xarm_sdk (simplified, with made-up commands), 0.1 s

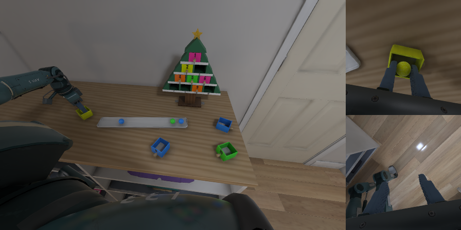R 248 -420 118, -1 0 -100, -26 -97 1, 60. L 360 698 44, 14 -3 -99, 20 98 0, 27. Base. Head 26 43. Camera 104 36 487, 66 32 -68, 44 -90 0
right.set_servo_cartesian([248.2, -420.0, 117.7, 179.7, 0.4, -15.0])
right.set_gripper_position(462)
left.set_servo_cartesian([359.9, 697.9, 44.2, -179.8, 8.1, 168.3])
left.set_gripper_position(205)
base.move(0.0, 0.0, 0.0)
head.move(25.9, 43.0)

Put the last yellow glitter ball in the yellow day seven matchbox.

right.set_servo_cartesian([248.2, -420.1, 117.6, 179.7, 0.4, -15.0])
left.set_servo_cartesian([359.9, 697.9, 30.2, -179.8, 8.2, 168.3])
left.set_gripper_position(181)
base.move(0.0, 0.1, 0.0)
